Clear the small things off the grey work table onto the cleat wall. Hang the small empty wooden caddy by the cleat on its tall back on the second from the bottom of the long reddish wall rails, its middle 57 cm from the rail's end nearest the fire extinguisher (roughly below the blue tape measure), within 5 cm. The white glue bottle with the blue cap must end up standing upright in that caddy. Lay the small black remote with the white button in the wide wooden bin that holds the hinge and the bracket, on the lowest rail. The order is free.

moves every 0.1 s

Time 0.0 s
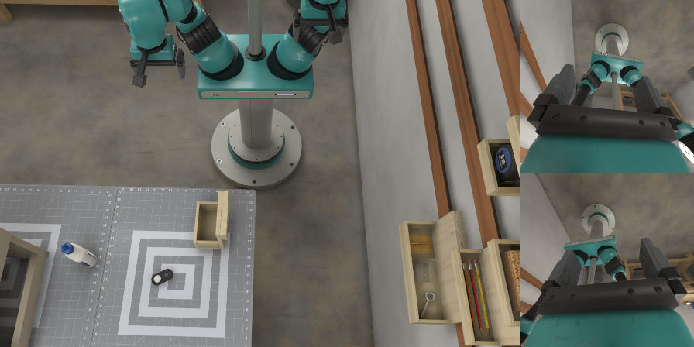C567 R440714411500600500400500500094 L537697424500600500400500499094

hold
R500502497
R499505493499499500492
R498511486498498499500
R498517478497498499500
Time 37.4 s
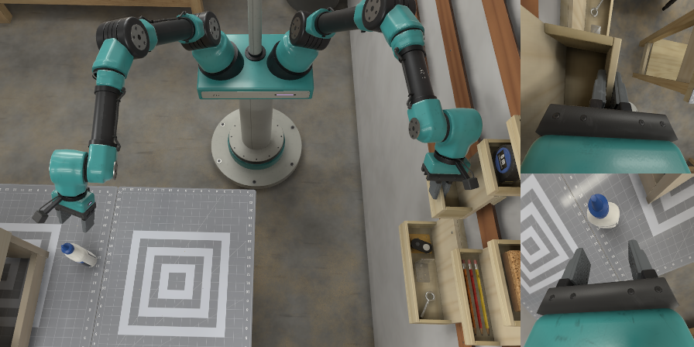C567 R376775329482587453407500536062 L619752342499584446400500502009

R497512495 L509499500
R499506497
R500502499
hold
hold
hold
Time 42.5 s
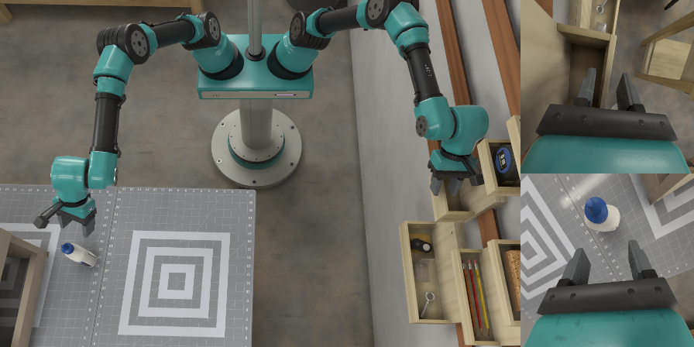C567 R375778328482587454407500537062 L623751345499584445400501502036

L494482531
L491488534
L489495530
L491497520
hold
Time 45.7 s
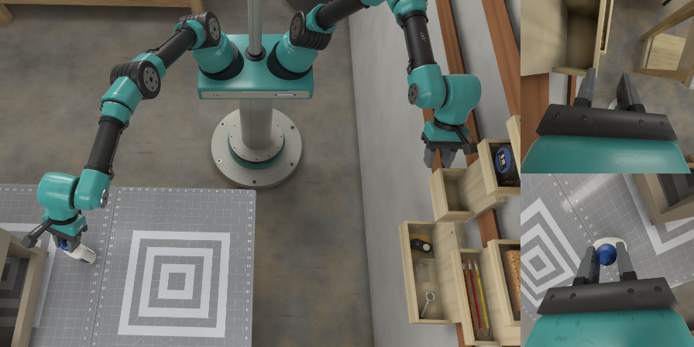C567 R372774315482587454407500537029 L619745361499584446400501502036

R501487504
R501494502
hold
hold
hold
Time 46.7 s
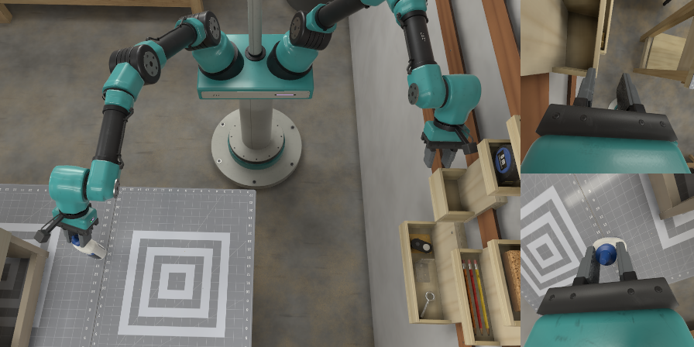C567 R383771318485587453405500530029 L619745361499584446400501502036

R546499509500491500500
R550499510500490500500
R551500510500489500500
R552499510500489500500
R552499510500489500500
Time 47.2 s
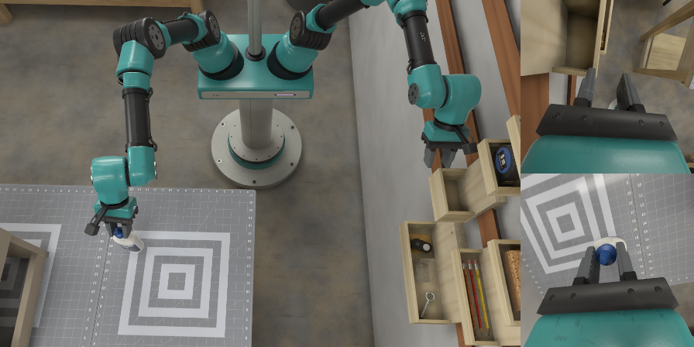C567 R408771323493586450401499513029 L618745361499584446400501502036

R552500510500489500500
R551499510500489500500
R553499510500489500500
R552499510500489499500 L499500500
R552500510500489499500 L495499499499501500500
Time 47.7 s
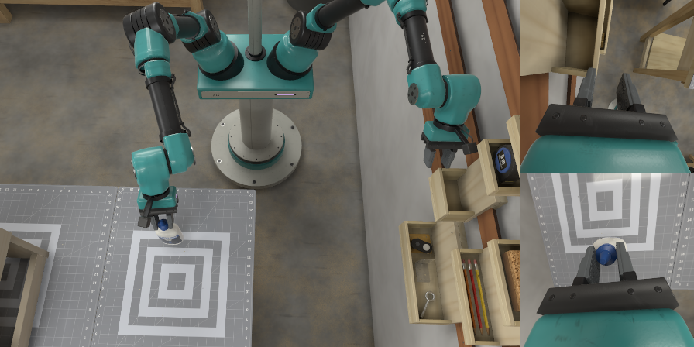C567 R439771329505586450401500490029 L618745361499584445400501502036

R551500510500489500500 L488498497497502501526
R552500510500489500500 L478497495495503502500
R549500510500490500500 L469496493494505503500
R544504509500491500500 L458495492492506504500
R538508508500492500500 L451493492490507504500
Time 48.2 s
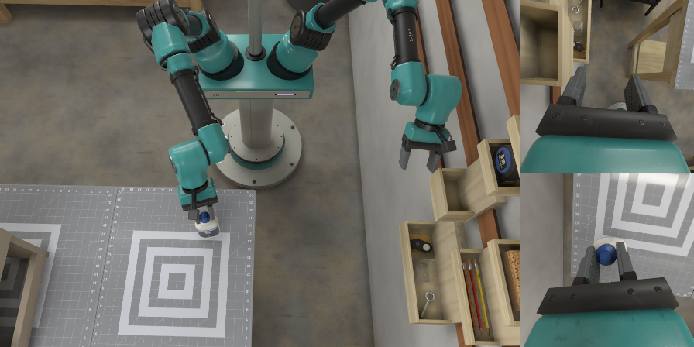C567 R466773334514587452404499471029 L601743357490576436401496511062

R527512505500494500500 L447492494490508505500
R519513504500496500500 L446491497490508506500
R509513503500498500500 L445491500489507506500
R502510501500499500500 L446491503489507506500
R500507500 L446490505490507506500
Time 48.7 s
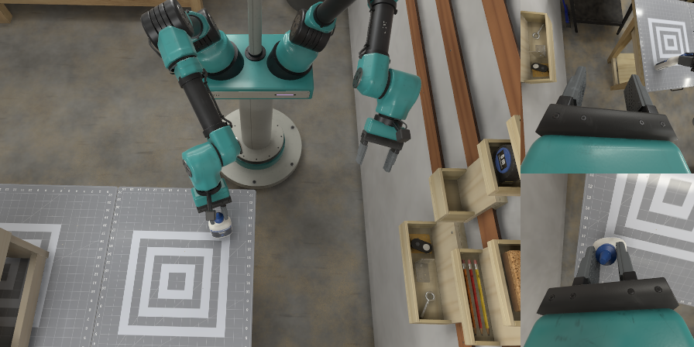C567 R473780336517587453406499466029 L571738356474561425404490526062

R500504500500500500527 L447490506490506507500
L447492505490506507500
R500501500 L447494503490506507500
L447497498490505507500
R500500501 L449501493490503507500
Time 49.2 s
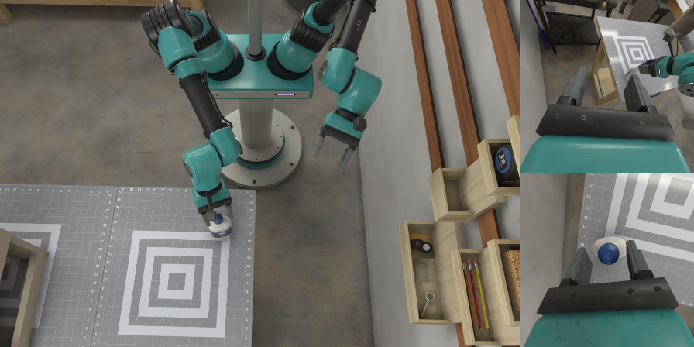C567 R473780336517587453406499466056 L546735357461544419408485536062

R498499504 L448504488490502507500
R495497509 L449507486491501506500
R490495516 L449509486491500505500
R484493520500501500500 L448511487492498504500
R475493520500503499500 L451513489493495503500
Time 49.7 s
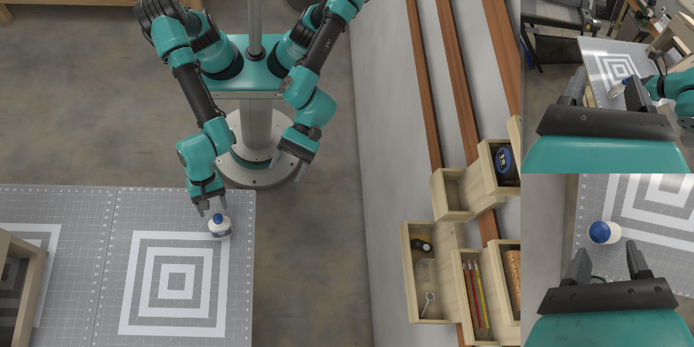C567 R469778342516586453406499466056 L518739350457525413410482540062

R465494518500505499500 L451517491494493503500
R457495511500506500500 L454521495495492501500
R451497504500507499500 L456525498496491499500
R447498501500508499500 L458528501498490498500
R446498501500509500500 L460531505500489497500
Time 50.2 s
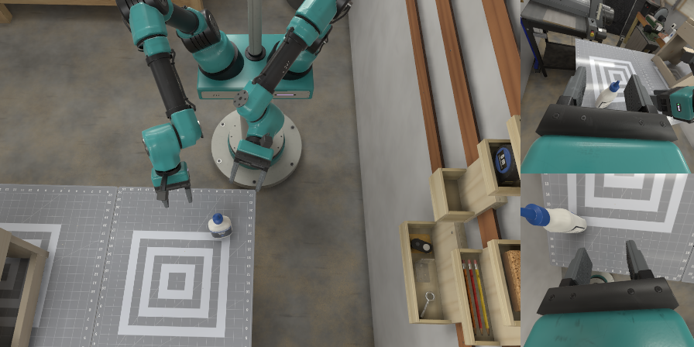C567 R441776347511586450402501480056 L491753348474517405404485524062

R448498503500509500500 L463534509502488494500
R449499504500508500500 L466536512503487493500
R456499505500507500500 L473535509503489493500
R465499505500506500500 L479533504503491493500
R475499504500504500500 L486528498503493494500
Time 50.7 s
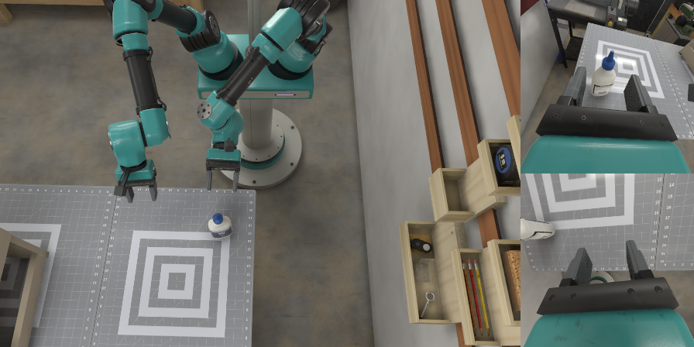C567 R418775350505586449400502493056 L475772352497524403400497503062

R484499502500503500500 L490522494503496496500
R493500501 L495515491502498498500
L498509491
R500500500 L500504495
hold
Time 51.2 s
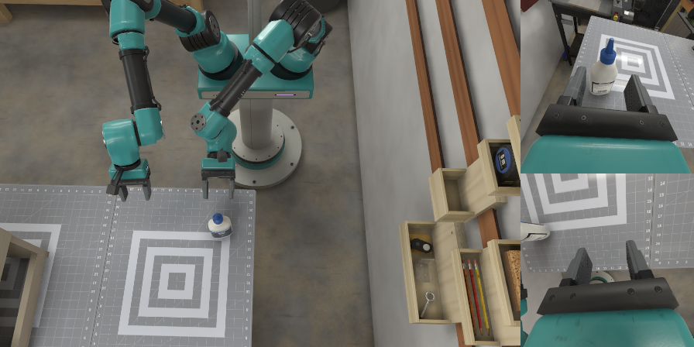C567 R415775350504586449400502495056 L473778348500526403400500500062

hold
L500500495
L500500489
L500502483
L499503478
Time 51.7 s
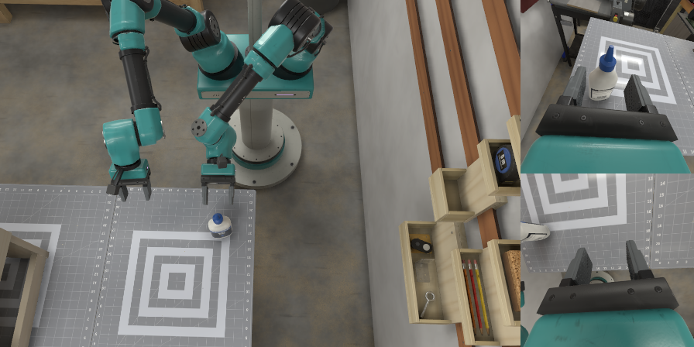C567 R415775350504586449400501495056 L473779342500526403400500500062

L499504474
L500503473499500500500
L501503477
L500501485
L499500491
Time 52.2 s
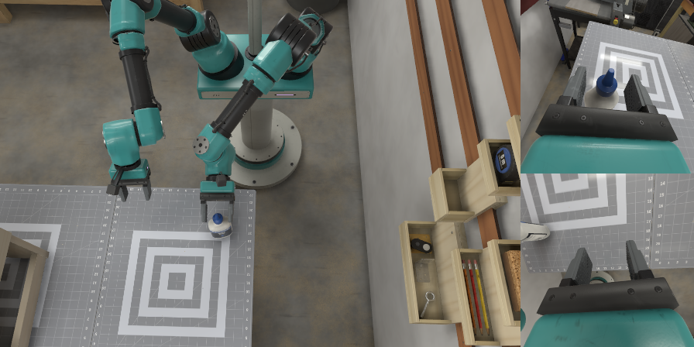C567 R415775350504586449400501495056 L473780331500526403400500500062

L500500495
hold
hold
L500501500500500500460
L500500500500500500460
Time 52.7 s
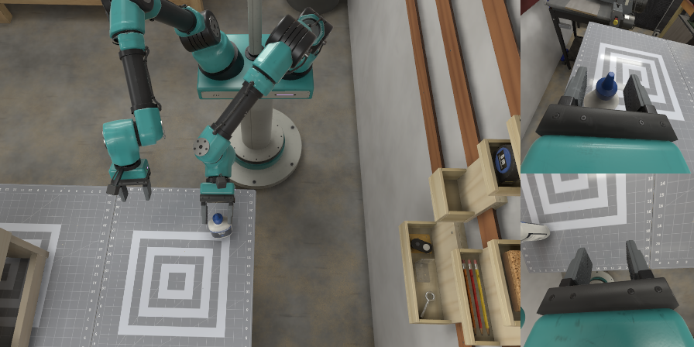C567 R415775350504586449400502495056 L473780330500525403400500500055

L500500500500500500460
L500500500500500500460
L500500500500500500460
hold
hold
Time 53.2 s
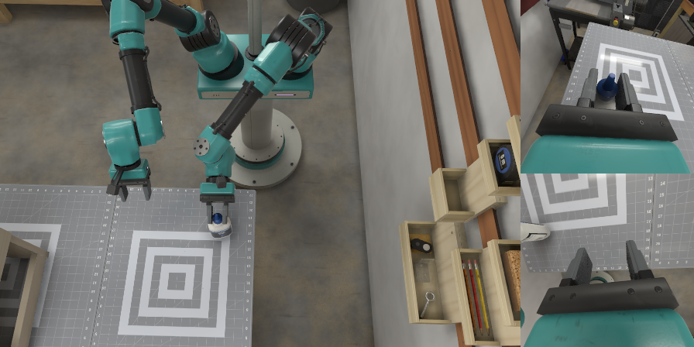C567 R415775350504586449400502495056 L473780330500525403400500500030

L500497502
L500492503
L500486505
L500481506
L500483505
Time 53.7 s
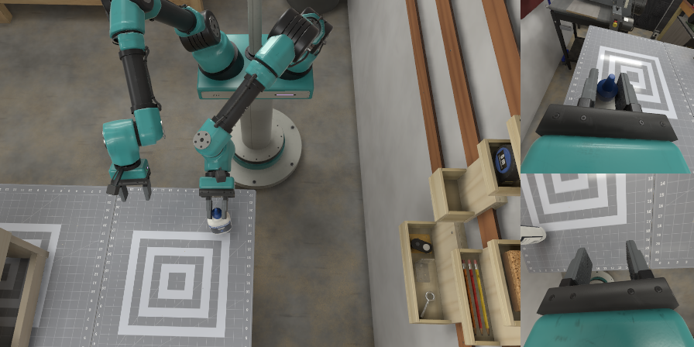C567 R415775350504586449400502495056 L473774332500526403400500500029

L500488504
hold
L500497501
hold
hold
L501497498499501501500
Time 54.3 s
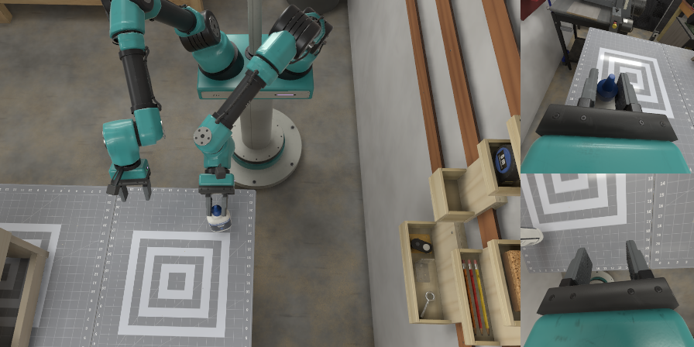C567 R415775350504586449400502495056 L473771333500525403400500500029

L502493497497502502500
L504487495495505504500
L505482493494508506500
L508477492493511507500
L508474493493513508500
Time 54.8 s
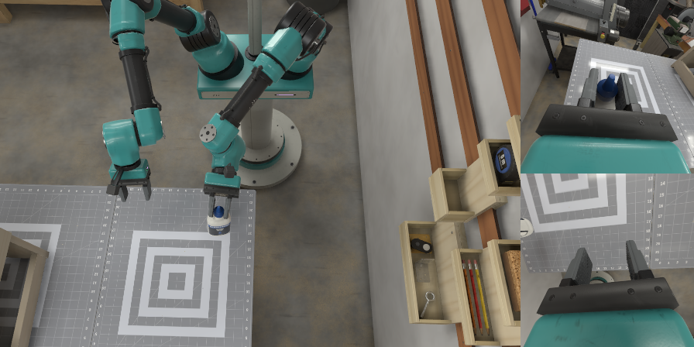C567 R415775350504586449400502495056 L475765330489517402401493510029

L509475495495515508500
L509475498498517507500
L510478502501517505500
L510483505504515503500
L512487506507513501500
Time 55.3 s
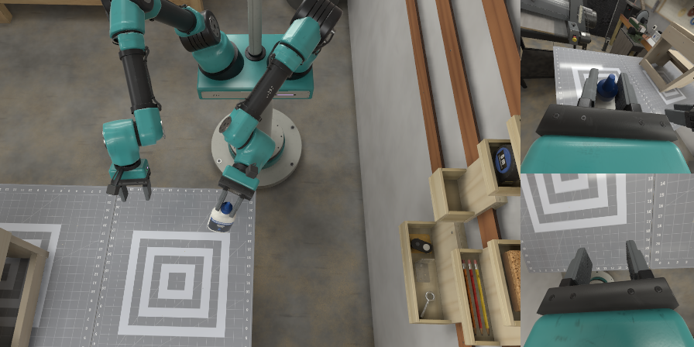C567 R415775350504586449400502495056 L481751329457512411411480541029

L515490507509511499500
L518494508510508497500
L520496508511506495500
L526501504512502494500
L531504501513498493500
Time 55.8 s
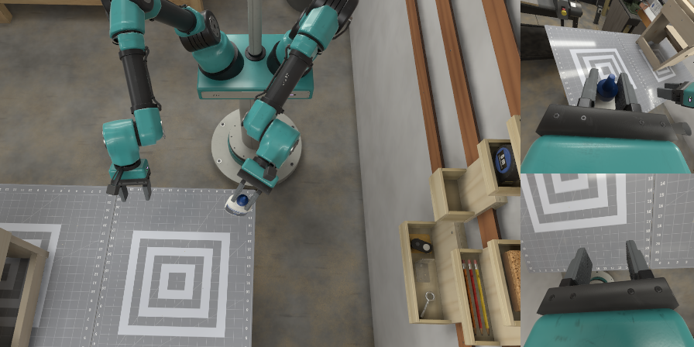C567 R415775350504586449400502495056 L492749333447533422415477548029

L526504498510496494500
L520502496506496495500
L516504496504496496500
L514503498504496497500
L515503498504496497500
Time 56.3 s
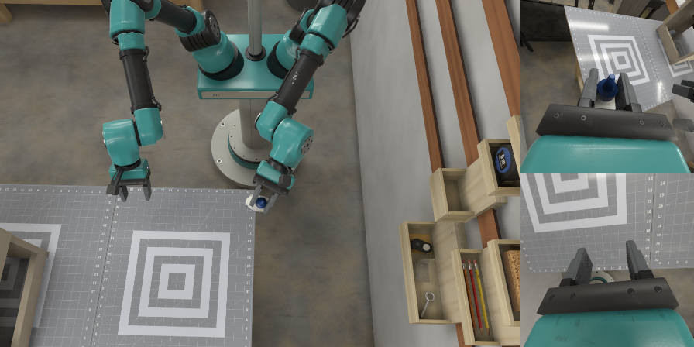C567 R415775350504586449400502495056 L502751332455547424411479540029

L521503497505494495500
L533505494507491492500
L543505493508488491500
L548503493507486491500
L548500494506484491500
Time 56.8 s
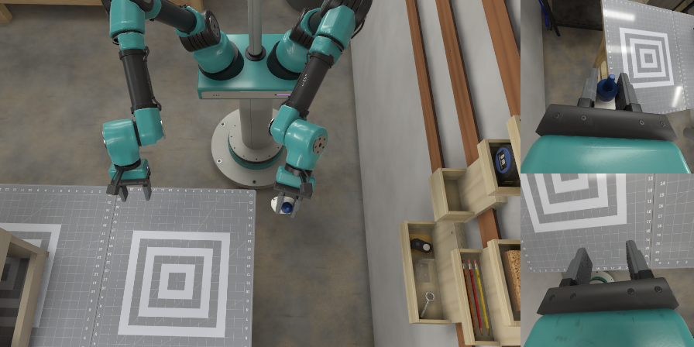C567 R415775350504586449400502495056 L522754329477562425403489520029

L548498495505483491500
L546496496503484491500
L547494497502483491500
L545492499501483492500
L545489500500483492500
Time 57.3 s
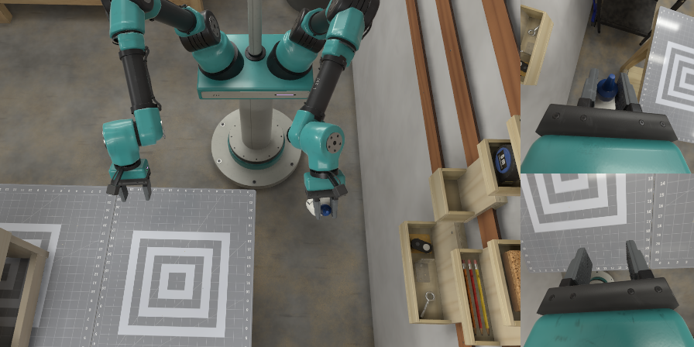C567 R415775350504586449400502495056 L547752327512567427401505488029

L545488501499483492500
L542487502498483492500
L541485503496483492500
L539483504495483492500
L539482506495483492500
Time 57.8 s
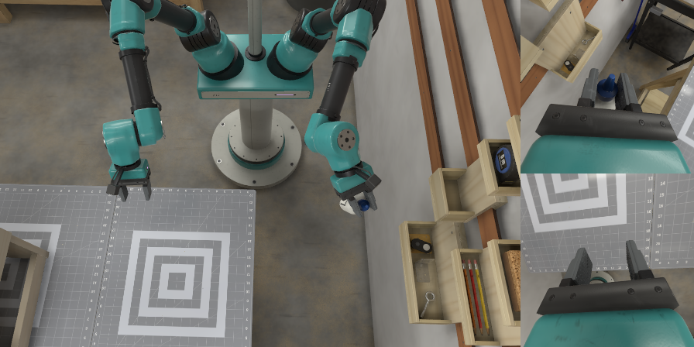C567 R415775350504586449400502495056 L571744329545558432412518457029

L537481507494484493500
L535480508493485493500
L534479509492485492500
L532478509491485492500
L530476510491485492500
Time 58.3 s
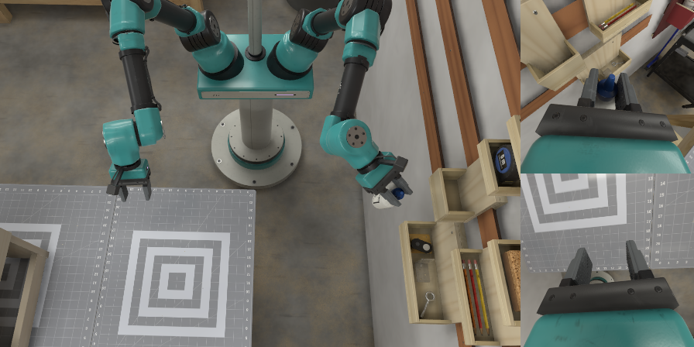C567 R415775350504586449400502495056 L590733333570541442431521431029

L528476512491486492500
L527476513489487491500
L525476513489487491500
L523477513489487492500
L522478513489489492500
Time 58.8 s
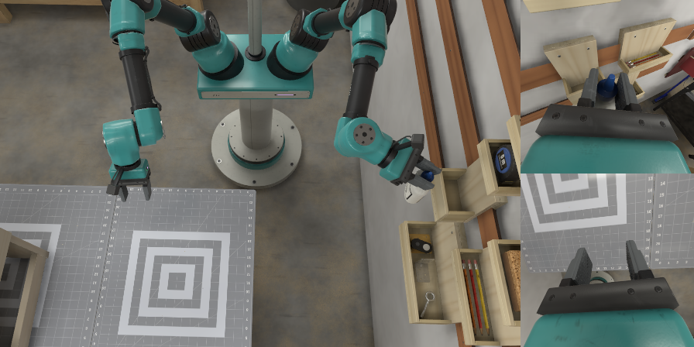C567 R415775350504586449400502495056 L605720340588519457454515413029

L524482511490492492500
L526487508493494492500
L527492505496496493500
L527496502497498494500
L524498500499499495500
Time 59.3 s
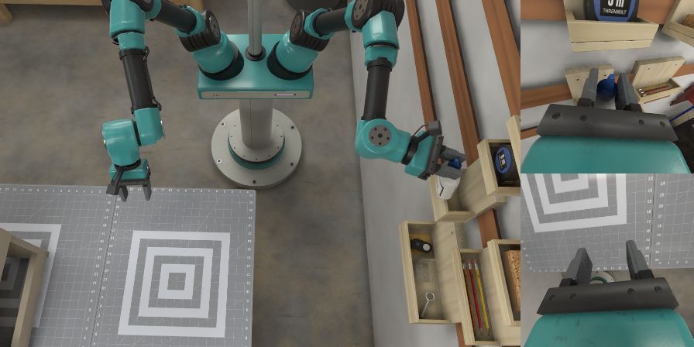C567 R415775350504586449400502495056 L619713344593501465465509407029

L519500500500500496500
L513500500500500497500
L508500500
L503500500500500499500
hold
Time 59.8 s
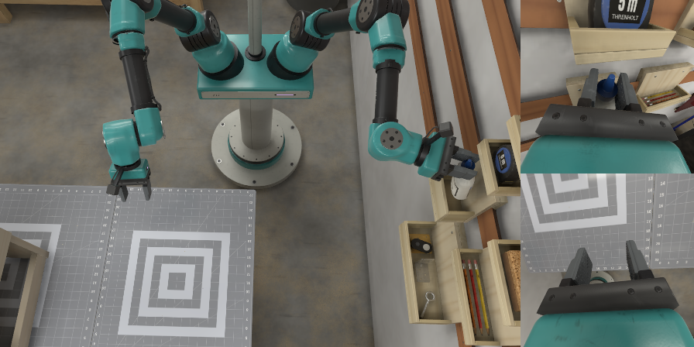C567 R415775350504586449400502495056 L625713344594497465465510407029

hold
L502502500500500501500
L505505499500500502500
L509509499501500505500
L513514499501500509500
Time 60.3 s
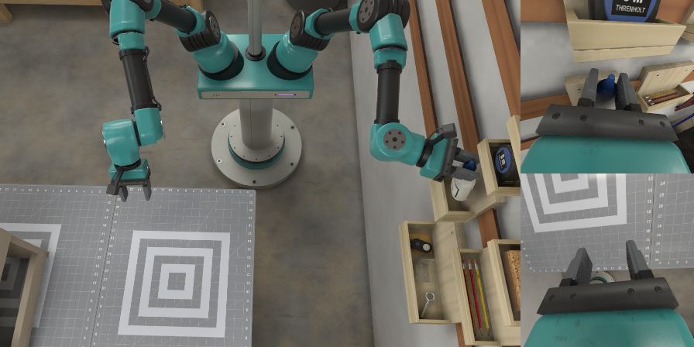C567 R415775350504586449400502495056 L628716344594501465465509407029

L515517499500500512500
L516520500500500514500
L513521500500500513500
L510520500500500510500
L507516500501500507500
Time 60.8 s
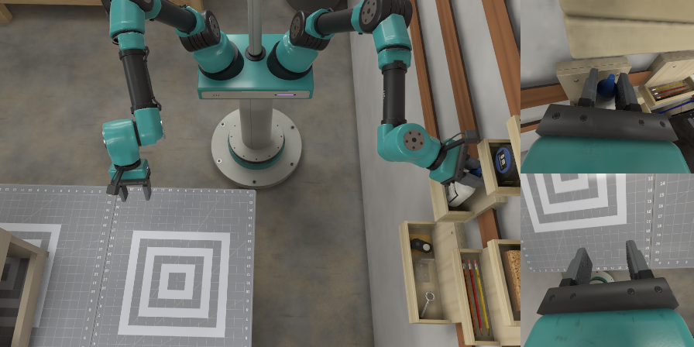C567 R415775350504586449400502495056 L635727343591522465464501407029

L504510500
L501504500500500501500
hold
L500499500
L500500500
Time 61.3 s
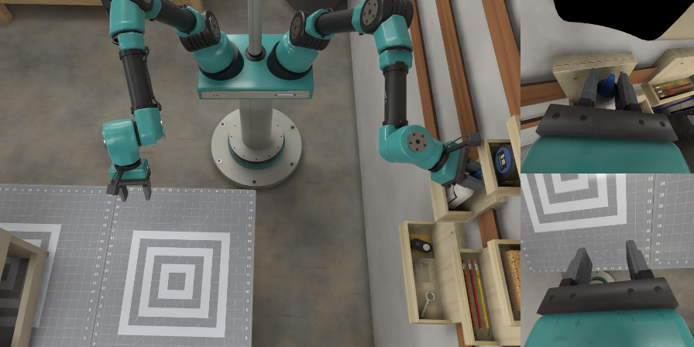C567 R415775350504586449400502495056 L636730343590525465464500407029

hold
L500502500
L500504500
L500505500
L500505500
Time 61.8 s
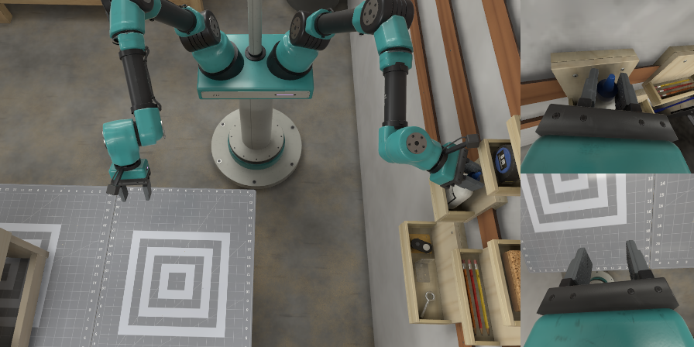C567 R415775350504586449400502495056 L636732343590525465464500407029

L500506500
L500500500
hold
hold
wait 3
L500500500500500500510
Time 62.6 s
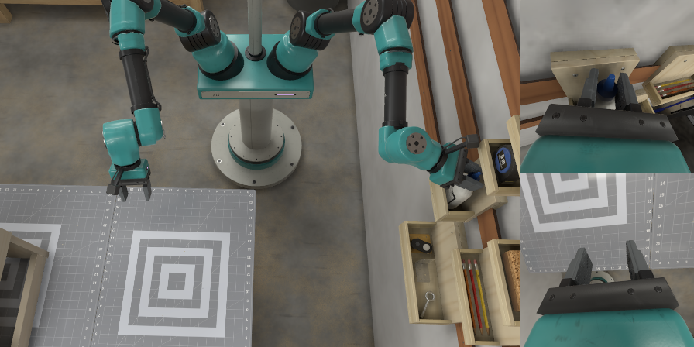C567 R415775350504586449400502495056 L636732343590525465464500407029

hold
hold
hold
L499500500
L495498502
L489497504
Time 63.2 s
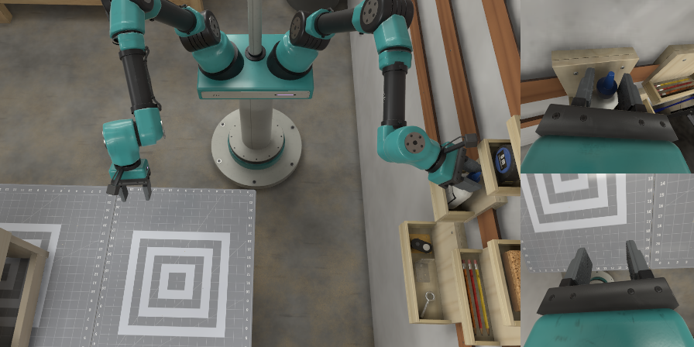C567 R415775350504586449400502495056 L635731344590525465464500407039

L480494508
L472493511
L466491512500500501500
L463491512
L462491512
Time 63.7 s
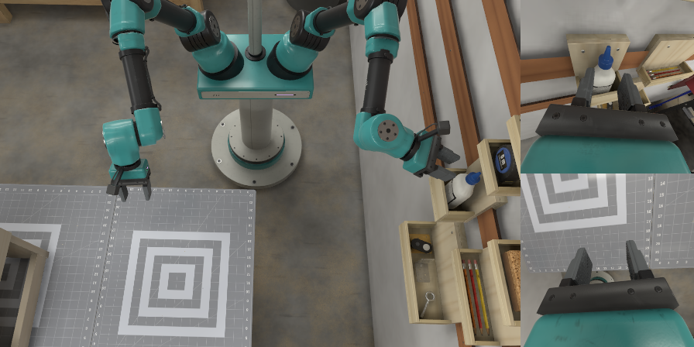C567 R415775350504586449400502495056 L620727349590526465463500407039

L467493511
L481496506
hold
hold
L500500500
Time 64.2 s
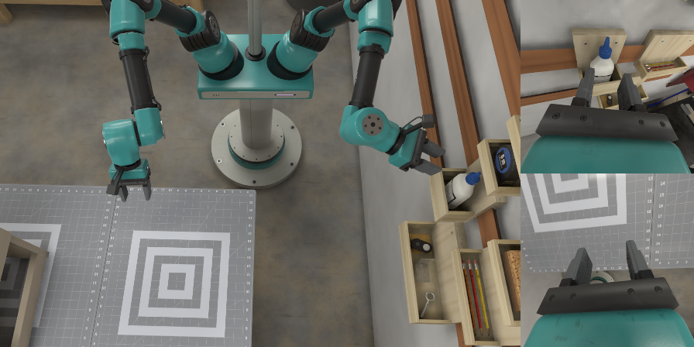C567 R415775350504586449400502495056 L611725352590526465464500407039

hold
hold
hold
hold
hold
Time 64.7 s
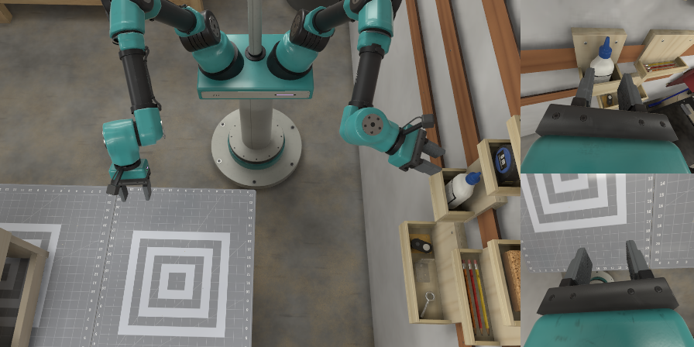C567 R415775350504586449400502495056 L610725352590526465464500407039

done
